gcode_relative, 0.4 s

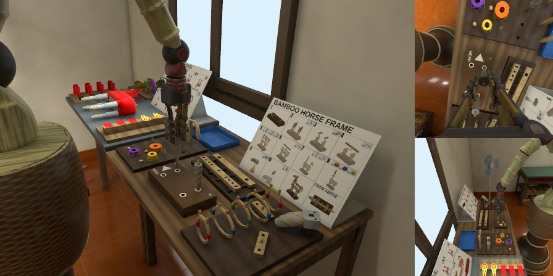R 512 31 896, -1 1 -100, 96 30 -1, 23. Base. Camera 109 -818 1320, 48 77 -42, 86 -52 2

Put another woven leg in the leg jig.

G91 G1 X-0.1 Y-0.2 Z-1.9 A0.2 B0.0 C0.0 S20.1
